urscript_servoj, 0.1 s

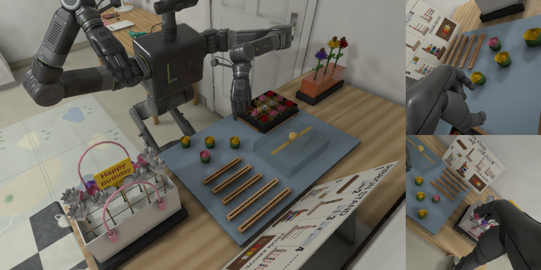R joints 151 73 -69 115 -68 115 -136, 296 -325 354, 0 0 -100, 99 11 0, 96, tips 15 -12 123, 21 106 124, 4 106 125, -13 107 122, -28 104 102. L joints 109 35 -84 116 79 -68 41, 457 14 112, -1 0 -100, -70 71 1, 29, tips 15 -16 124, 15 -78 126, 7 -43 74, -10 -40 66, -22 -39 59. Torso joints 174. Base. Camera 1020 -546 723, -60 42 -67, 62 78 -6
servoj([2.6281, 1.2724, -1.2123, 2.0044, -1.1877, 2.0150, -2.3783]) # right
rq_move(0) # right
set_thumb([0.015, -0.012, 0.123]) # right
set_index([0.021, 0.106, 0.124]) # right
set_middle([0.004, 0.106, 0.125]) # right
set_ring([-0.013, 0.107, 0.122]) # right
set_little([-0.028, 0.104, 0.102]) # right
servoj([1.9002, 0.6085, -1.4593, 2.0331, 1.3723, -1.1858, 0.7077]) # left
rq_move(177) # left
set_thumb([0.015, -0.016, 0.124]) # left
set_index([0.015, -0.078, 0.126]) # left
set_middle([0.007, -0.043, 0.074]) # left
set_ring([-0.010, -0.040, 0.066]) # left
set_little([-0.022, -0.039, 0.059]) # left
set_torso([0.174])
set_base([0.000, 0.000, 0.0000])

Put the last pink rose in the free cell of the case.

servoj([1.8950, 0.4181, -1.4665, 1.8948, 1.3205, -1.1932, 0.7620]) # left
rq_move(176) # left
set_thumb([0.014, -0.016, 0.124]) # left
set_little([-0.021, -0.039, 0.059]) # left
set_base([0.000, 0.000, 0.0001])
